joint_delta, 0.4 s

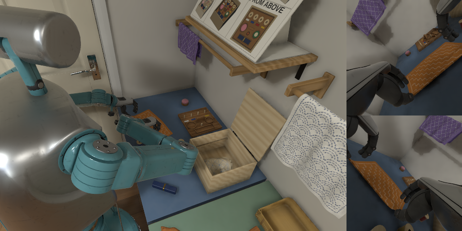R joints 64 14 -95 110 5 -96 96, 451 3 55, 21 -1 -98, 98 -2 21, 30, tips 15 25 124, 21 70 125, 4 69 126. L joints 21 43 -39 123 6 -62 47, 482 194 53, 23 -4 -97, -96 15 -24, 25, tips 15 -26 124, 21 -67 125, 4 -67 125. Torso joints 277. Base. Camera -22 -539 807, 57 49 -67, 66 -75 2

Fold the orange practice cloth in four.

R564569540548615618365515t500490500i500509500m500509500 L541493519535542398502502t500501500i500500500m500499500 B500500500
